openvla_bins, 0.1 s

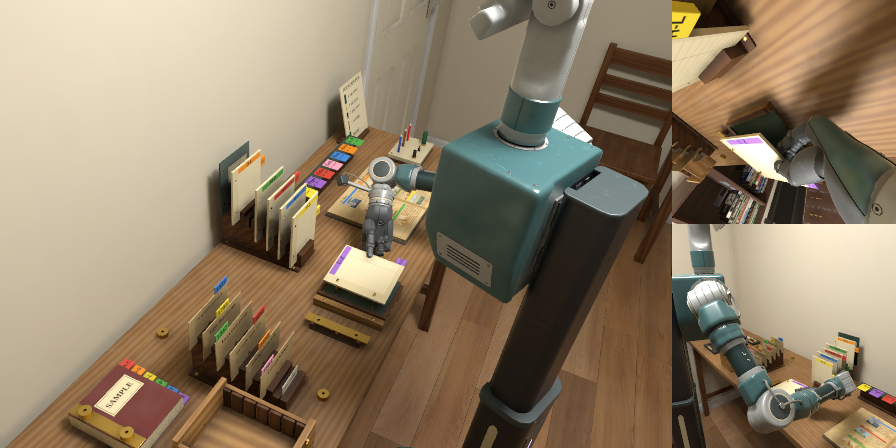R 79 75 1379, -9 63 -77, -10 76 64, 0, tips 15 39 124, 23 54 125, 6 54 125, -10 43 56, -22 42 51. Base. Camera 955, 9 -79 -60

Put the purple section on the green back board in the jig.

128 130 129 139 130 127 0 128 128 128 128 128 128 128 128 128 128 128 128 128 128 128 128 128 128
